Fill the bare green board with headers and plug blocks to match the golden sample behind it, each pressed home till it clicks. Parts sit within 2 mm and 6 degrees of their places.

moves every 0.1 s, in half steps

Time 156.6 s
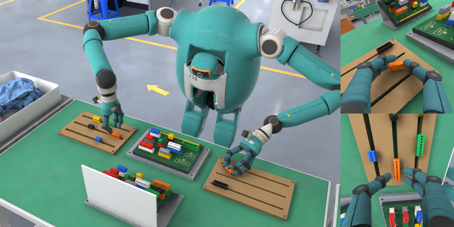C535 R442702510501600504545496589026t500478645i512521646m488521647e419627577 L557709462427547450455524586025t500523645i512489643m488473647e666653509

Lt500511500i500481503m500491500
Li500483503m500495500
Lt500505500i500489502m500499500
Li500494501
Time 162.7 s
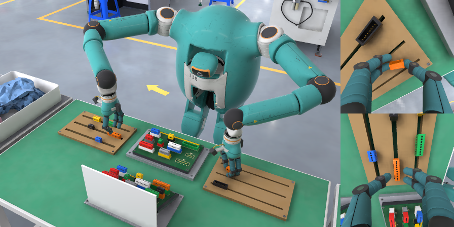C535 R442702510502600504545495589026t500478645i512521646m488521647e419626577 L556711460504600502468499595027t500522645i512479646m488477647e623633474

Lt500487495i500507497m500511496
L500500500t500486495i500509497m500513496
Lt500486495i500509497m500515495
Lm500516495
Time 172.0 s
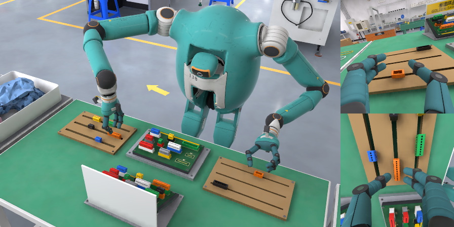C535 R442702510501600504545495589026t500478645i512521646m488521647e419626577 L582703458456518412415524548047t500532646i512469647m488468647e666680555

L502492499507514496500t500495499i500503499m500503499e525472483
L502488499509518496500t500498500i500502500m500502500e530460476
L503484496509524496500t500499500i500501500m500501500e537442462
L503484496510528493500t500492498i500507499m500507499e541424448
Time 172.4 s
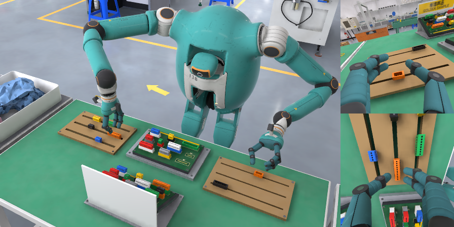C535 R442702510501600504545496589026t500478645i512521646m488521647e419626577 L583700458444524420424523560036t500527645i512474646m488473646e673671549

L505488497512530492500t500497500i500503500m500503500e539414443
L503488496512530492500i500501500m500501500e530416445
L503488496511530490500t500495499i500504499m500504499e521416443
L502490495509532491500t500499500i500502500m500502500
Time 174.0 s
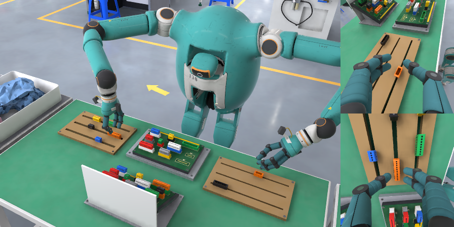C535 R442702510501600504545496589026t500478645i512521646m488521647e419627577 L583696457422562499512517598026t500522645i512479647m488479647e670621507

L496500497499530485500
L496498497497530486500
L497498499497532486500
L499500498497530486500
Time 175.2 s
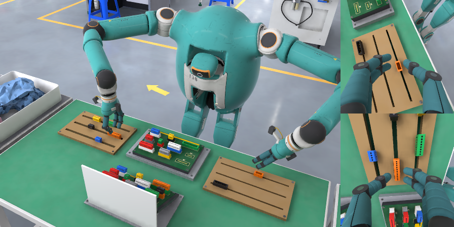C535 R442702510501600504545496589026t500478645i512521646m488521647e419627577 L583696457459585534576512563026t500522645i512479647m488479647e656631491

L497500499488530490500
L497498499488530490500
L498498501489530492500
L498500501489530492500
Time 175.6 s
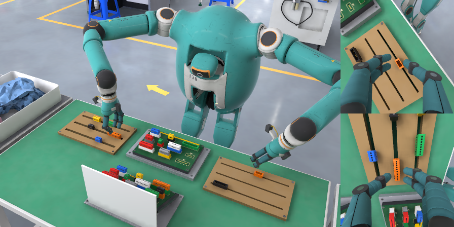C535 R442702510501600504545496589026t500478645i512521646m488521647e419627577 L583696457473590534590511543026t500522645i512479647m488479647e651631488

L498500501487530493500
L498500501486530494500
L498500501486530494500
L498500501487530496500
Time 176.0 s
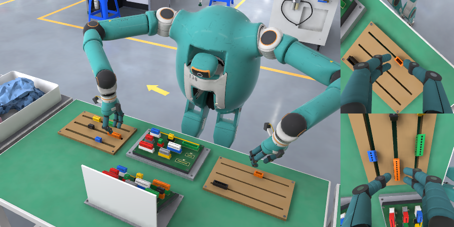C535 R442702510501600504545496589026t500478645i512521646m488521647e419627577 L583696457485594530597509521026t500522645i512479647m488479647e649631486

L498498501487532496500
L498498501487528497500
L498500501493518499500
hold
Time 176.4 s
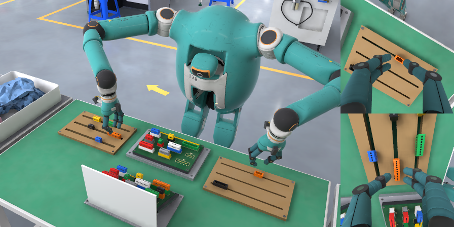C535 R442702510501600504545496589026t500478645i512521646m488521647e419627577 L583696457492597524600508500026t500522645i512479647m488479647e648631485

hold
hold
L500500500493512499500
L500500500487526500500
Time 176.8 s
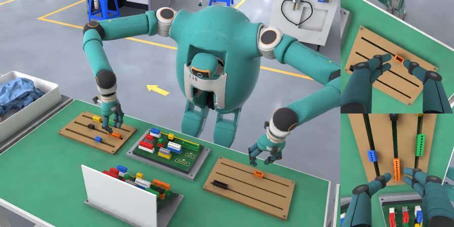C535 R442702510501600504545496589026t500478645i512521646m488521647e419627577 L583696457494597523600507496026t500522645i512479647m488479647e648631485

L501498502485530501500
L501500502487530500500
L500500500487530500500
L498500501486530503500
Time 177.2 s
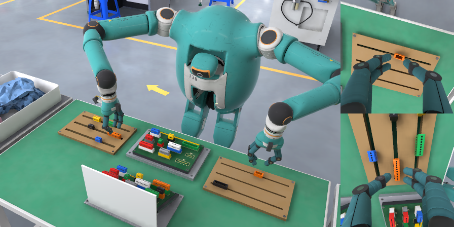C535 R442702510501600504545496589026t500478645i512521646m488521647e419627577 L583696456498599513596506472026t500522645i512479647m488479647e649630485

L501500502485530505500
L501500502487530504500
L500500500490532503500
L500500500495532503500
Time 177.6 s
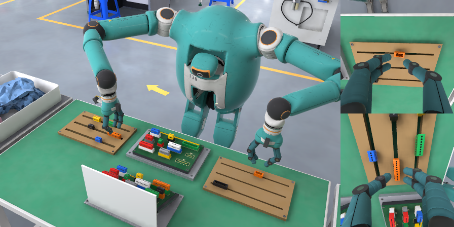C535 R442702510501600504545496589026t500478645i512521646m488521647e419627577 L583696457497600504586505450026t500522645i512479647m488479647e651628487

L500500500498532501500
L502500499500534500500
L501500497500534500500
L499500498500532500500
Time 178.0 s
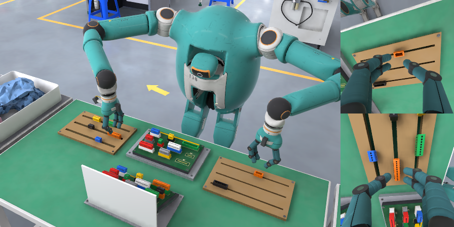C535 R442702510501600504545496589026t500478645i512521646m488521647e419627577 L584696456497600504571505429026t500522645i512479647m488479647e651628487

L500500500500532500500
L500500500500534500500
L500500500498534501500
L500500500498534501500
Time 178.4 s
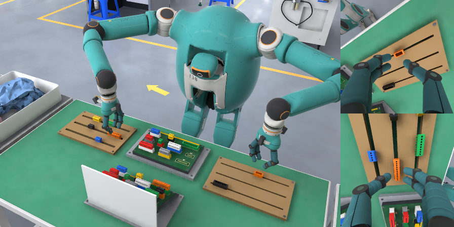C535 R442702510501600504545496589026t500478645i512521646m488521647e419627577 L583696456498600505550505414026t500522645i512479647m488479647e650629487

L500502500500534500500
L500506500500532500500
L500508500500532500500
L500510500500534500500
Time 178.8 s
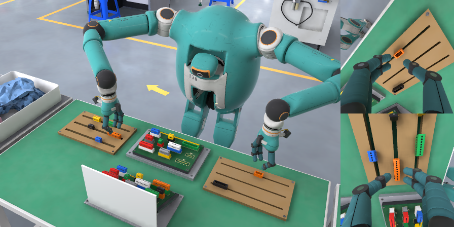C535 R442702510501600504545496589026t500478645i512521646m488521647e419627577 L584697456499600505526505404026t500522645i512479647m488479647e650629486

L500512500500534500500
L500514500499532498500
L501516497499532498500
L501514497500532500500
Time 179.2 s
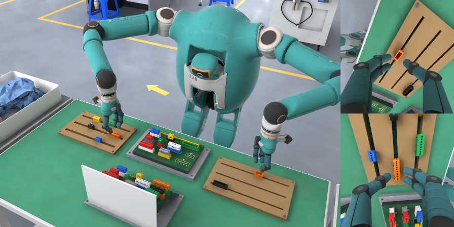C535 R442702510501600504545496589026t500478645i512521646m488521647e419627577 L584700456501600505501505400026t500522645i512479647m488479647e649631486

L500514500500534500500
L498514501498534501500
L500512500498534501500
L502508499500532500500
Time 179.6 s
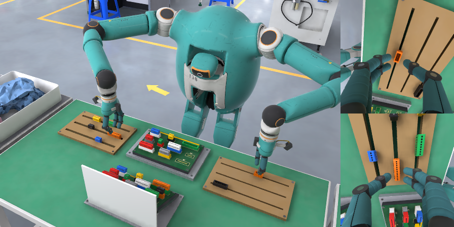C535 R442702510501600504545496589026t500478645i512521646m488521647e419627577 L584703456502600504475505403026t500522645i512479647m488479647e648633485

L500506500500528500500e496496497
L500504500500522500500
L500502500500516500500
L500502500500512500500
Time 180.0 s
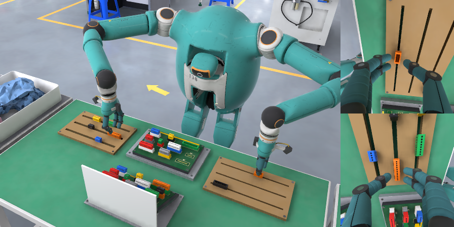C535 R442702510501600504545496589026t500478645i512521646m488521647e419627577 L584704456503600504458505409026t500522645i512479647m488479647e648632485

hold
hold
hold
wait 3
L500504500500502500500
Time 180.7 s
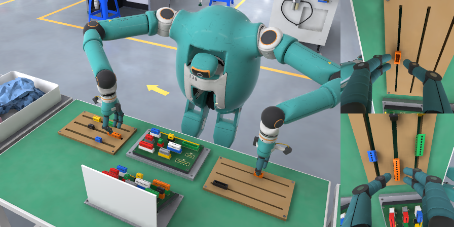C535 R442702510501600504545496589026t500478645i512521646m488521647e419627577 L584704456503600504456505410026t500522645i512479647m488479647e648632485

L500506500
L500508500500502500500
L500508500
L500508500
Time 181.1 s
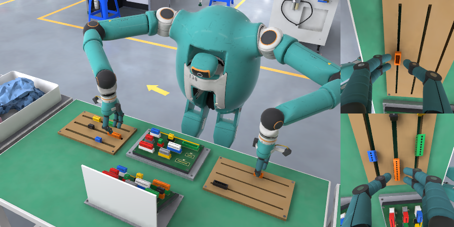C535 R442702510501600504545496589026t500478645i512521646m488521647e419627577 L584706456503600504455505411026t500522645i512479647m488479647e647633485

L499508498
L499510498
L500510500
L500510500
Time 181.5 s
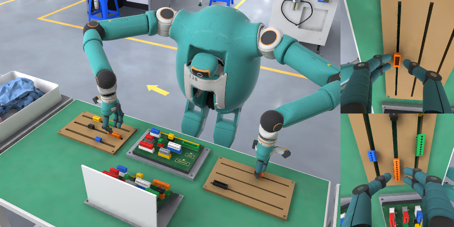C535 R442702510501600504545496589026t500478645i512521646m488521647e419627577 L584708456503600504454505411026t500522645i512479647m488479647e647634485

L500510500
L500510500
L500506500
hold
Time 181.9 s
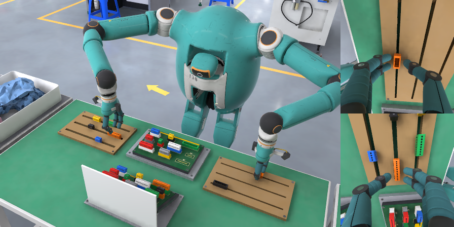C535 R442702510501600504545496589026t500478645i512521646m488521647e419627577 L584710456503600504455505411026t500522645i512479647m488479647e647635485

hold
Lt500496500i500504500m500504500
Lt500495500i500505500m500505500
Li500505500m500505500
Lt500495500i500505500m500505500
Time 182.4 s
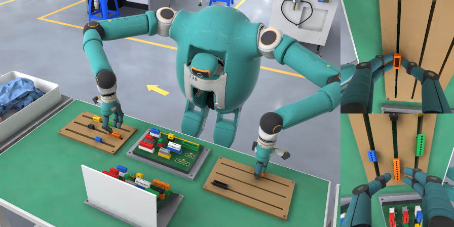C535 R442702510501600504545496589026t500478645i512521646m488521647e419627577 L584710456503600504454505411017t500517645i512484647m488483647e647635485

Lt500495500i500505500m500505500
Li500505500m500505500
Lt500499500i500501500m500501500
Lt500494497i500505498m500505498
L500502500t500488495i500509496m500509496
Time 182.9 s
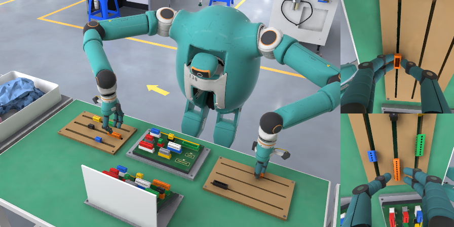C535 R442702510501600504545496589026t500478645i512521646m488521647e419627577 L584710456503600504454505411012t500515646i512486647m488486647e647635485

Lt500484492i500513494m500513494
Lt500485493i500512495m500512495
Lt500484493i500512495m500512495
hold
hold
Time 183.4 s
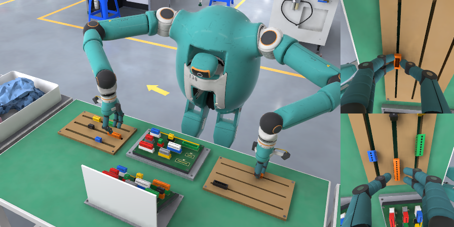C535 R442702510501600504545496589026t500478645i512521646m488521647e419627577 L584710456503600504455505411010t500514645i512487646m488487646e647635485

R500504500 L500486500
R498508501 L500470500
R498510501 L500446500
R500508500 L493430504
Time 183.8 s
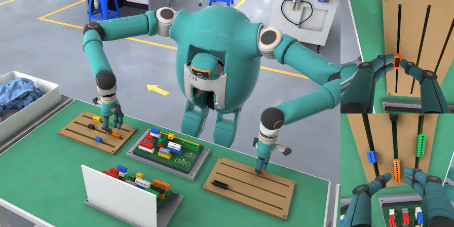C535 R441704510501600504545495589026t500478645i512521646m488521647e419627577 L584703456503600504454505411010t500514645i512487646m488487646e648632485

R500504500 L464436513
L431454523502500499500
L410478529
L402492533
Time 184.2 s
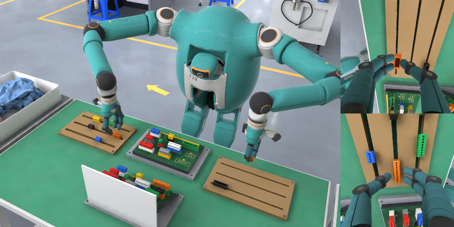C535 R441704510501600504545495589026t500478645i512521646m488521647e419628577 L570693460503600504454505411010t500514645i512487646m488487646e639632480

L402500533502498499500
L402500533
L402500533
L402500533e406510482
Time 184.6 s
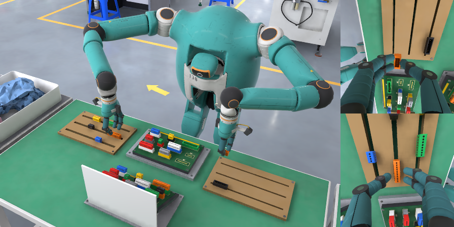C535 R441704510501600504545496589026t500478645i512521646m488521647e419628577 L549693467504600505455506411010t500514645i512487646m488487646e620638474

L402500533502500499500
L402500533
L411508531
L424516527
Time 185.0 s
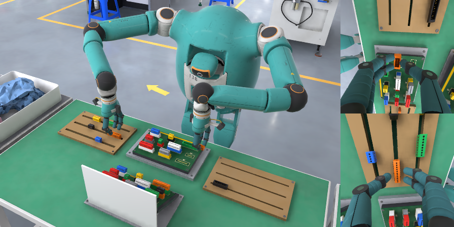C535 R441704510501600504545495589026t500478645i512521646m488521647e419628577 L527694474504600506455507411010t500514645i512487646m488487646e599640472

L453532517
L479544506
L496538502500498500500
L500526500
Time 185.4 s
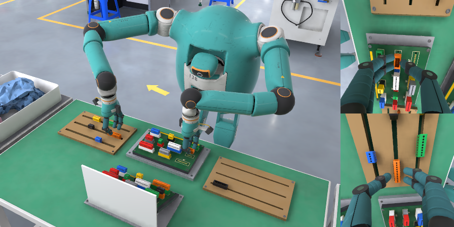C535 R441704510501600504545495589026t500478645i512521646m488521647e419628577 L521701476505600506456508410010t500514645i512487646m488487646e592644473

L500512500
hold
hold
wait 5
R500502500 L500502500
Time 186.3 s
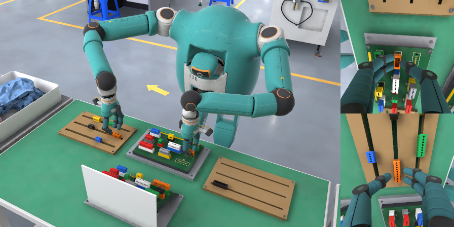C535 R441704510501600504545496589026t500478645i512521646m488521647e419627577 L521703476504600506456507410010t500514645i512487646m488487646e592645474

R500504500 L500504500
R500506500 L500506500
R500508500 L500508500
R500510500 L500510500
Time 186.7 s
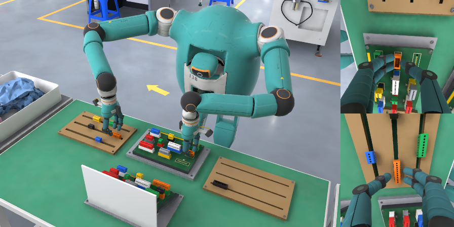C535 R441705510501600504545496589026t500478645i512521646m488521647e419628577 L521704476504600506456507410010t500514645i512487646m488487646e592645474

R501510502 L500512500
R501510502 L500510500
R500510500
R500510500
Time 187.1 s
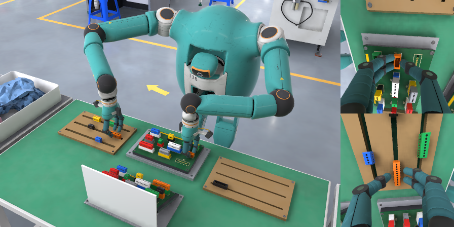C535 R442707510501600504545496589026t500478645i512521646m488521647e419629576 L521706476504600506456507410010t500513645i512487646m488487646e592646474

R500510500
R500508500
hold
hold
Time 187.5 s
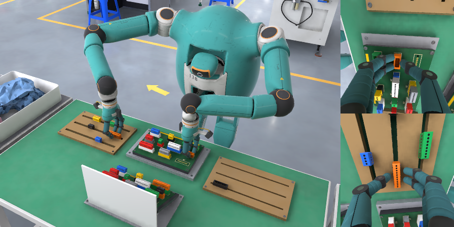C535 R442709510501600504545495589026t500478645i512521646m488521647e419630576 L521706476504600506456507410010t500513645i512487646m488487646e592646474

hold
Rt500504501i500496501m500495500 L500510500
R499500498 L500514500
Rt500504500i500496500m500495500 L501518502
Rt500505500i500494500m500494500 L501522502
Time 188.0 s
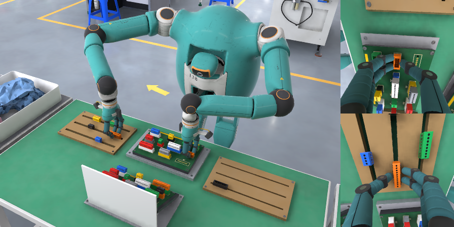C535 R442709510501600504545496589017t500482646i512518647m488516647e420630576 L521706476504600506456507410009t500513644i512487646m488486646e592646474

Rt500506500i500494500m500495500 L501522502
Rm500494500
Rt500500499i500494500m500499500 L501520502
Rt500506497i500495498m500495498
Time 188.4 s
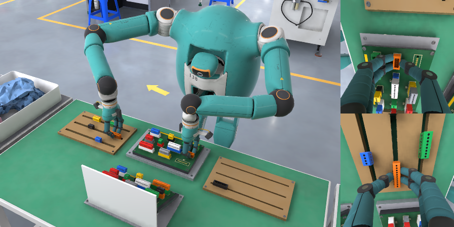C535 R442709510501600504545495589012t500484646i512513648m488513648e420630576 L521706476504600506456507410009t500512644i512486646m488486646e592646474

Rt500513495i500491496m500490496
Rt500518492i500489494m500487494
hold
Ri500488495
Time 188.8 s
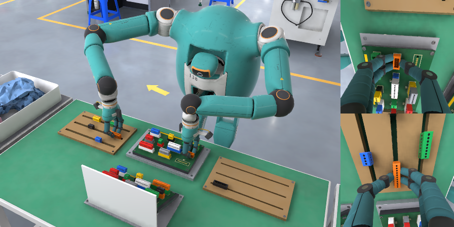C535 R442709510501600504545495589010t500486645i512513646m488513647e419630576 L521706476504600506456507410009t500512644i512486646m488486646e592646474

R498498496m500487495
Rt500516493
R498498496
hold
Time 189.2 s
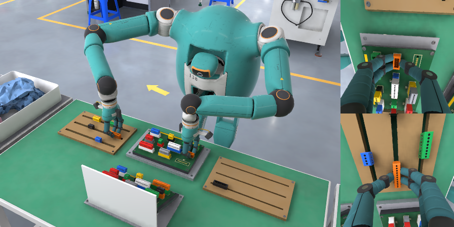C535 R441709510501600504545496589010t500486645i512513646m488513647e420630576 L521706476504600506456507410009t500512644i512486646m488486646e592646474

hold
R499486498 L501512502t500490496i500510497m500510497
R499468498 L501504502t500497499i500504499m500504499
R499444498 L501504502t500501500i500499500m500499500
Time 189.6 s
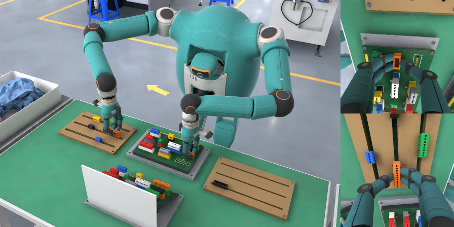C535 R441704510501600504545496589010t500486645i512513646m488513647e419629576 L521706476504600506456507410011t500513644i512486646m488485646e592646474

R505430497502500499500 L501502502t500502500i500498500m500498500
R535436489 L501492502t500503500i500497500m500497500
R571456480 L500480500t500503500i500496500m500496500
R590478475502500499500e523492448 L505460493t500505500i500496500m500496500
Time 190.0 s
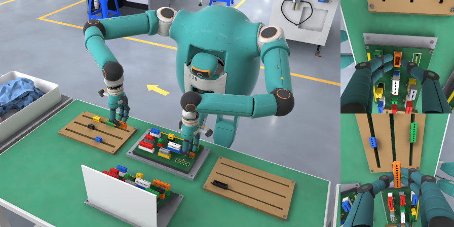C535 R452692507502600504545495589010t500486645i512513646m488513647e420624573 L521703476504600506456507410018t500517645i512482646m488482647e592645474

R598494473e528500439 L515446481t500505500i500496500
R601500474e533508437 L532458457498500501500t500504501m500498500
R601504474502500499500e539512434 L550480435
R600500472e546508435 L557490422
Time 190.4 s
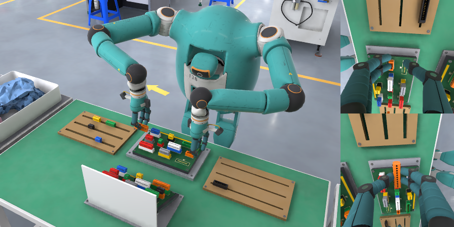C535 R474691501502600505545494589010t500486645i512513646m488513647e428624559 L529694465504600505456506410025t500521645i512479646m488480647e599639472

R602502472501500497500e550510435 L559502421500500500500t500501500
R600502472 L559502421
R599502475 L557504422498500501500
R598500473 L549512433
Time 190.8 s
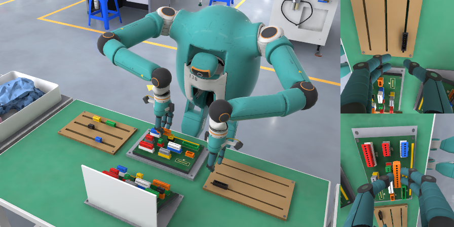C535 R496691495503600506545494589010t500486645i512513646m488513647e440626545 L542695448503600505456506410026t500522645i512479646m488479647e609637472

R598502473502500499500 L540526446
R594502473 L524538468
R585504478 L509544487
R564514484e552504470 L499536498
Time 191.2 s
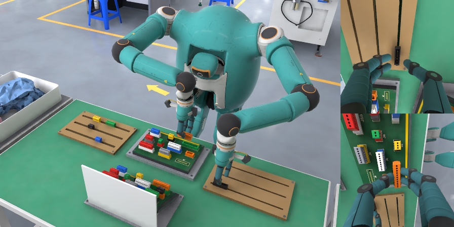C535 R516692490503600507545493589010t500486645i512513646m488513647e455628534 L547703442503600505456506410026t500522645i512479646m488479647e611639472

R542526490 L499524503
R520526495 L499510503498500501500
R505522497
R500514500 L500500500
